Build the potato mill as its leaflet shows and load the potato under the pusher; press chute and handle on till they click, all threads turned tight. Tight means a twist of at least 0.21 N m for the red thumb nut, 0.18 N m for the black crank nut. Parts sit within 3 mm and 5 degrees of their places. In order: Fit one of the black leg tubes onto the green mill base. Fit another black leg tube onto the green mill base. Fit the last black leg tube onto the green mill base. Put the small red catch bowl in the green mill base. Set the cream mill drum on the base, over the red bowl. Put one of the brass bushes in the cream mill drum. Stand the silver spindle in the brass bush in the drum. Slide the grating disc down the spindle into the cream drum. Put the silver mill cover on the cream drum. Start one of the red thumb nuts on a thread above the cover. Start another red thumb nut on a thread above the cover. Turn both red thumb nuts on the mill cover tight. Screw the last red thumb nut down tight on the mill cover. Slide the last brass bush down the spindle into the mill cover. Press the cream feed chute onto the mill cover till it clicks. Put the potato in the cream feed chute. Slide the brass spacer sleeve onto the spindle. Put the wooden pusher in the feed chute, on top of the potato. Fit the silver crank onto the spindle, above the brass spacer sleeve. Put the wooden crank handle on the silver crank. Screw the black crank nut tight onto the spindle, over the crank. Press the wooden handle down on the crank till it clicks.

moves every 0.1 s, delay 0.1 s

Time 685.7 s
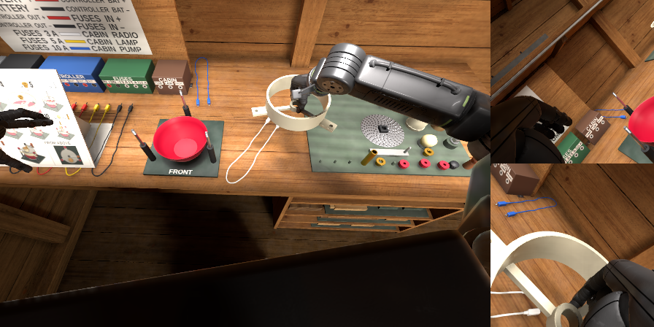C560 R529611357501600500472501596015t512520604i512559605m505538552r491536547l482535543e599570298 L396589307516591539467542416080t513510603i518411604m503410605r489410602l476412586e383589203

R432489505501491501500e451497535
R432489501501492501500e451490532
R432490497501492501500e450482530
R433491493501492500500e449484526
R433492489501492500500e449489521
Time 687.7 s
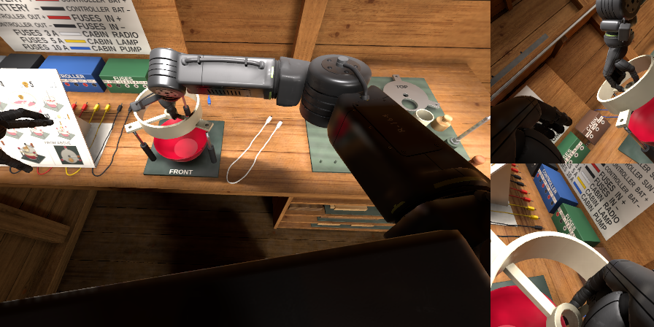C560 R448612350500600500447500585015t512520604i512559605m505538552r491536547l482535543e536565315 L396589307516591539467542416080t513510603i518411604m503410605r489410602l476412586e383589203

hold
hold
R504497498
hold
hold
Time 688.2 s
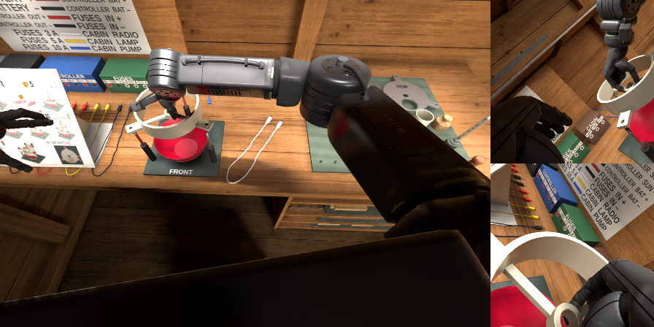C560 R448612350500600500447500585015t512520604i512559605m505538552r491536547l482535543e536565315 L396589307516591539467542416080t513510603i518411604m503410605r489410602l476412586e384589203

hold
hold
R501500498
R500502498500499500500
R500502498
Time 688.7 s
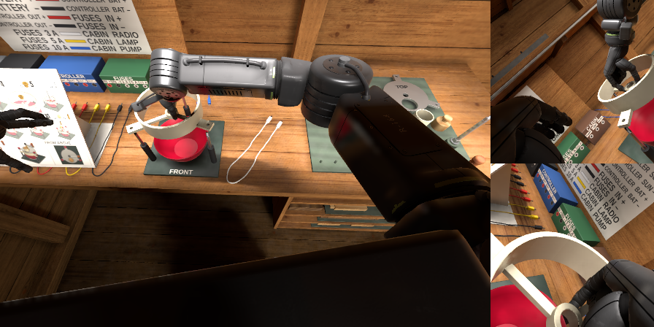C560 R449612350500600500447500585015t512520604i512559605m505538552r491536547l482535543e536565315 L396589307516591539467542416080t513510603i518411604m503410605r489410602l476412586e384589203

hold
hold
hold
R501498499
R501499499
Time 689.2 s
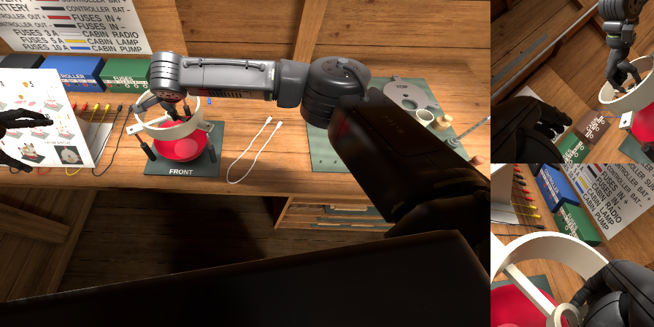C560 R448613350500600500446500584015t512520604i512559605m505538552r491536547l482535543e536566315 L396589307516591539467542416080t513510603i518411604m503410605r489410602l476412586e384589203

R501499499500500501500
R501500499
R502501499
R502503499
R502504499
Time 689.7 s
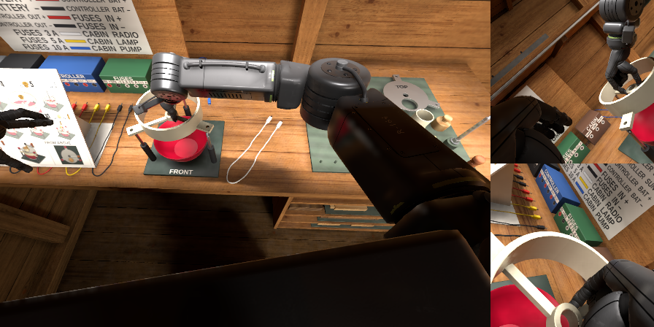C560 R448614350500600500446500584015t512520604i512559605m505538552r491536547l482535543e536567315 L396589307516591539467542416080t513510603i518411604m503410605r489410602l476412586e384589203

R501504498
R501504499
hold
hold
R501499499
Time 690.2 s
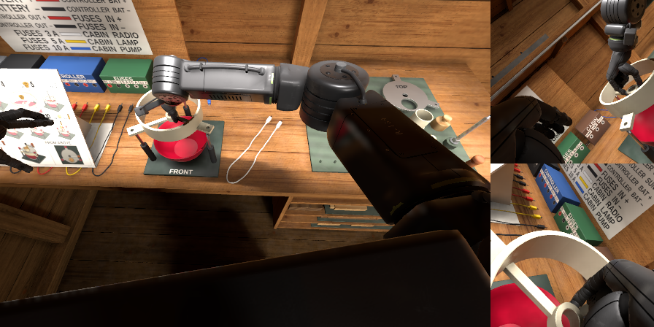C560 R448615350499600500446499584015t512520604i512559605m505538552r491536547l482535543e536567316 L396589307516591539467542416080t513510603i518411604m503410605r489410602l476412586e383589203

R501494499
R501490499
R501487498
R502488498
R502491498
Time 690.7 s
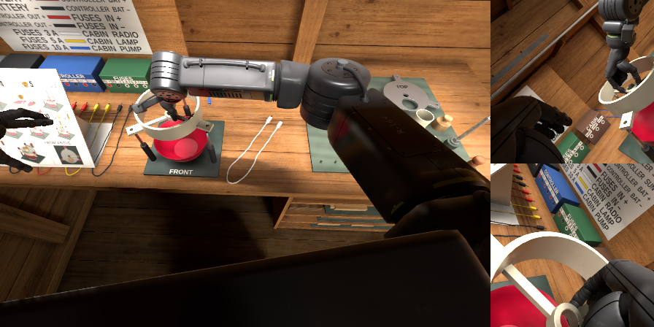C560 R448613349500600500446500584015t512520604i512559605m505538552r491536547l482535543e536566315 L396589307516591539467542416080t513510603i518411604m503410605r489410602l476412586e384589202

hold
hold
hold
hold
hold
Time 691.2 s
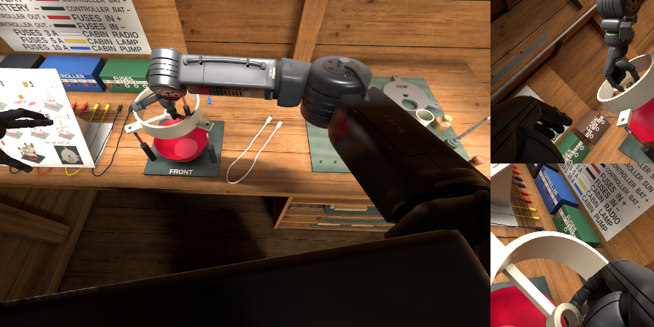C560 R448612350500600500446500584015t512520604i512559605m505538552r491536547l482535543e536566315 L396589307516591539467542416080t513510603i518411604m503410605r489410602l476412586e384589203

R502498498501501501500
R502500498
R502503498
R501505499
R501506499
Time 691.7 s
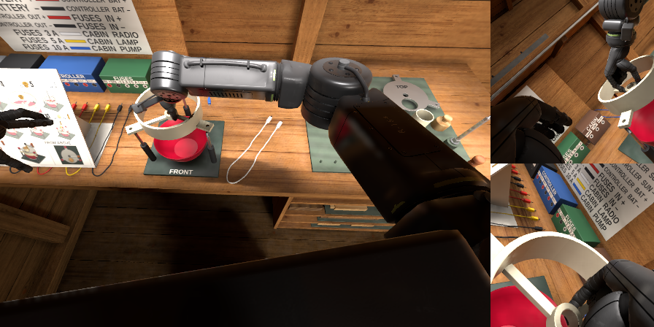C560 R448613350499600501447499585015t512520604i512559605m505538552r491536547l482535543e537566315 L396589307516591539467542416080t513510603i518411604m503410605r489410602l476412586e383589203

R501505499
R501505499
R502505499
hold
hold
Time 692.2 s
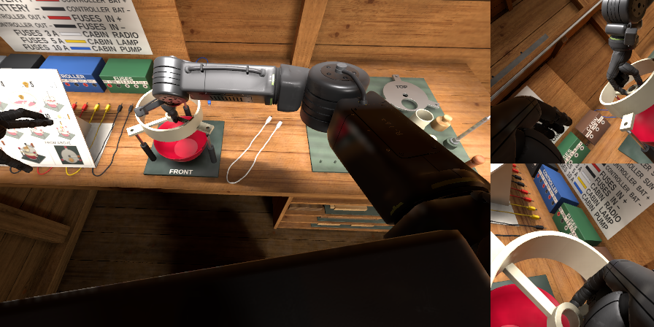C560 R448615350499600501447498585015t512521604i512559605m505538552r491536547l482535543e536568315 L396589307516591539467542416080t513510603i518411604m503410605r489410602l476412586e383589203

hold
R501501499
R501498499
R501495498
R502492498
R502489498501500501500
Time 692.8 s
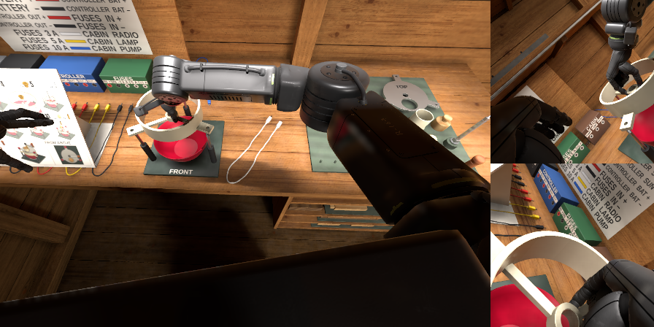C560 R448614349499600501447499585015t512520604i512559605m505538552r491536547l482535543e536567315 L396589307516591539467542416080t513510603i518411604m503410605r489410602l476412586e383589203

R502488499
R501490498
Re497494501
hold
R501497499
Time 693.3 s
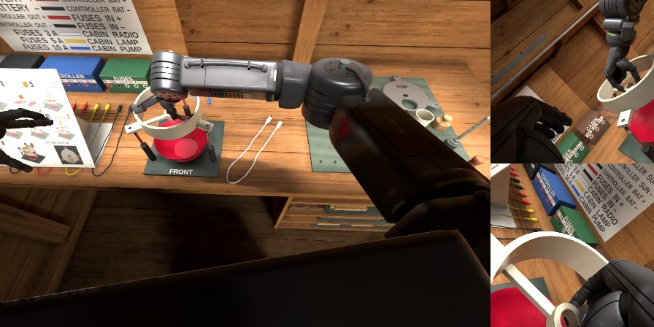C560 R448612349498600502447498585015t512520604i512559605m505538552r491536547l482535543e537566316 L396589307516591539467542416080t513510603i518411604m503410605r489410602l476412586e383589203

hold
hold
R502498499
R502499499
R502502499
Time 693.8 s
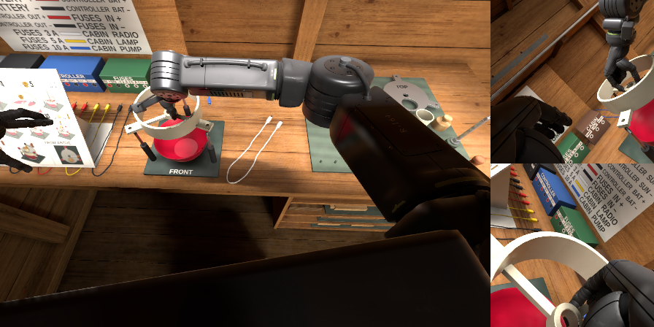C560 R448612350498600502447498585015t512520604i512559605m505538552r491536547l482535543e537565316 L396589307516591539467542416080t513510603i518411604m503410605r489410602l476412586e383589203

R502505499
R502506499
R501506498
R501505498
R501505498
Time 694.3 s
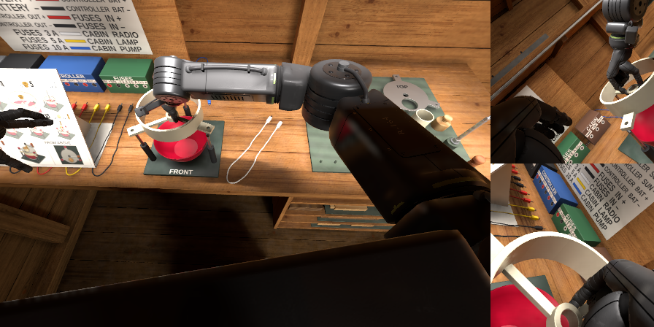C560 R448615349498600501447498585015t512520604i512559605m505538552r491536547l482535543e537567315 L396589307516591539467542416080t513510603i518411604m503410605r489410602l476412586e383589203

hold
hold
hold
R501499499
R502494499
R502490499
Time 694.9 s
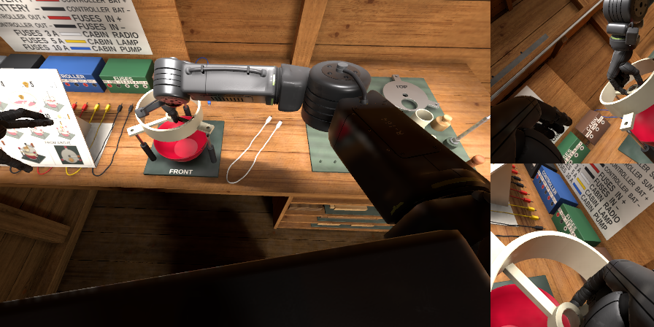C560 R448615350498600502447498585015t512521604i512559605m505538552r491536547l482535543e537567316 L396589307516591539467542416080t513510603i518411604m503410605r489410602l476412586e383589203

R502487499
R502488498
hold
R501495498
hold
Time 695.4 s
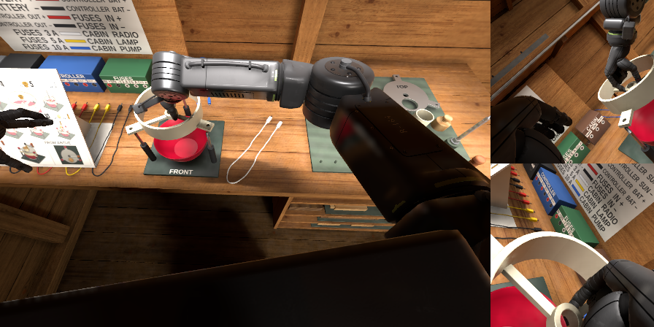C560 R449612349498600502447498585015t512520604i512559605m505538552r491536547l482535543e537566316 L396589307516591539467542416080t513510603i518411604m503410605r489410602l476412586e383589203

hold
hold
R501498499
R501499500500501501500
R501502500
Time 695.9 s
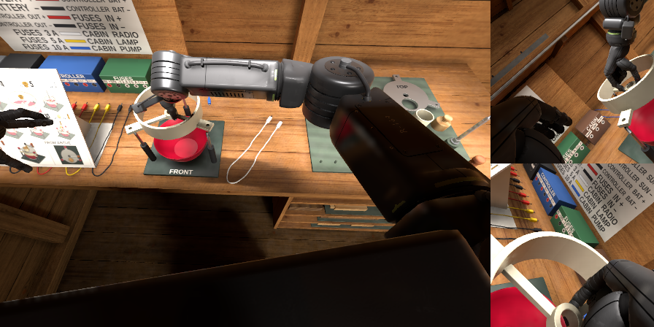C560 R448612349498600501447498585015t512520604i512559605m505538552r491536547l482535543e537566315 L396589307516591539467542416080t513510603i518411604m503410605r489410602l476412586e384589203

R502505500
R502506499
R502506499
R501505499
R501505498
